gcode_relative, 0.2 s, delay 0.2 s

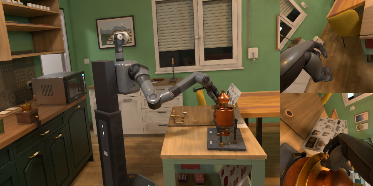R 375 -645 1006, 23 -42 -88, 88 48 0, 23, tips 17 28 123, 25 67 124, 6 68 124, -13 42 58. L 521 351 1056, 0 0 -100, -100 9 0, 17, tips 17 -23 108, 26 -69 109, 6 -44 75, -13 -40 67. Base. Camera -1165 -1654 1464, 63 75 -20, 75 -65 -8

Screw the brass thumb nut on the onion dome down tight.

T1 G91 G1 X0.4 Y0.3 Z0.1 A-0.1 B0.0 C0.2 S24.6
T1 M100 (ring) 0.2 -0.2 2.5
